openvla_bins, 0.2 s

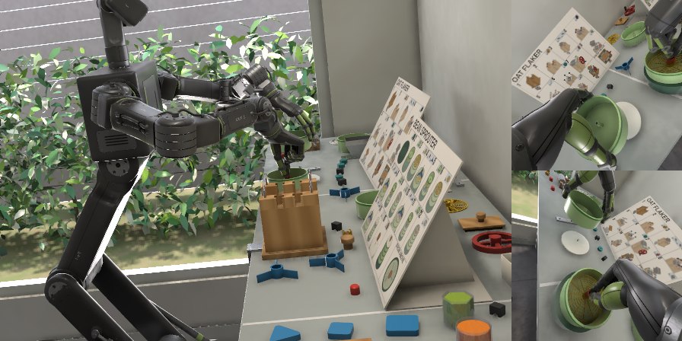R 86 2 1841, 12 96 26, 68 -27 68, 0, tips 15 39 125, 17 50 125, 6 44 72, -10 41 64, -21 39 58. L 110 -98 2050, 11 96 26, -91 0 41, 96, tips 16 16 120, 21 -110 121, 4 -109 124, -12 -106 122, -28 -103 103. Base. Camera 583, -13 -96 -26

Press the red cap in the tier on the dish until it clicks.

128 133 130 128 128 128 0 128 128 128 128 129 128 128 128 129 128 128 129 128 128 129 128 128 128 128 128 128 255 128 128 128 128 128 128 128 128 128 128 128 128 128 128 128 128 128 128
